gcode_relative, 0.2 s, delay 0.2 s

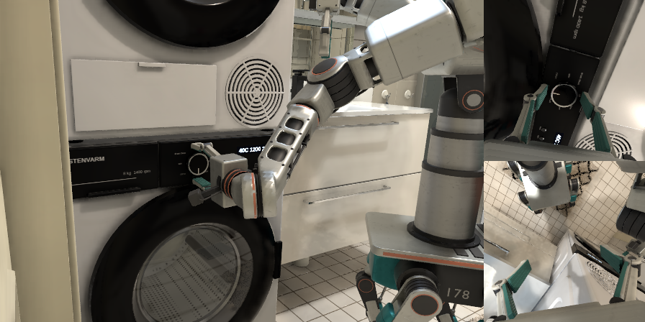R 414 63 1060, 0 0 -100, 0 100 0, 144. L 680 333 792, 71 -71 0, 4 3 100, 76. Camera 369 1180 1014, 23 -95 -23, -97 -24 3

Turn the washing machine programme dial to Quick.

T2 G91 G1 X-23.5 Y25.6 Z-1.0 A3.7 B4.4 C4.0 S76.1
